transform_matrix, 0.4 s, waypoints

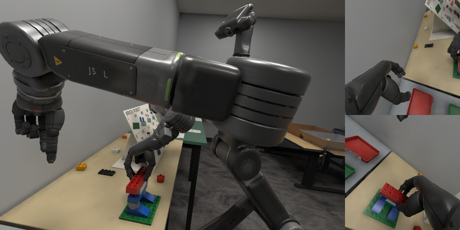R 370 181 105, 0 0 -100, 96 -29 0, 25, tips 15 26 124, 25 66 125, 5 66 125, -10 43 56, -22 42 51. L 558 309 232, 0 0 -100, -51 86 0, 49, tips 15 -14 124, 24 -78 125, 6 -79 125, -10 -40 66, -22 -39 59. Base. Camera 362 688 390, -15 -98 -16, -99 13 10
right matrix: 0.291 0.957 0.000 0.370 0.957 -0.291 0.004 0.181 0.004 -0.001 -1.000 0.105; gripper: 0.025; thumb: 0.015 0.026 0.124; index: 0.025 0.066 0.125; middle: 0.005 0.066 0.125; ring: -0.010 0.043 0.056; little: -0.022 0.042 0.051
left matrix: -0.860 -0.510 -0.001 0.558 -0.510 0.860 0.002 0.309 0.000 0.002 -1.000 0.232; gripper: 0.049; thumb: 0.015 -0.014 0.124; index: 0.024 -0.078 0.125; middle: 0.006 -0.079 0.125; ring: -0.010 -0.040 0.066; little: -0.022 -0.039 0.059
base: 0.000 0.000 0.000

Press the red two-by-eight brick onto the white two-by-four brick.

right matrix: 0.291 0.957 -0.003 0.368 0.957 -0.291 0.002 0.182 0.001 -0.003 -1.000 0.087; gripper: 0.011; thumb: 0.020 0.064 0.108; index: 0.021 0.046 0.118; middle: 0.005 0.048 0.117
left matrix: -0.860 -0.510 -0.001 0.558 -0.510 0.860 0.003 0.309 0.000 0.003 -1.000 0.232; ring: -0.010 -0.040 0.065; little: -0.021 -0.039 0.059
base: 0.000 0.001 0.000
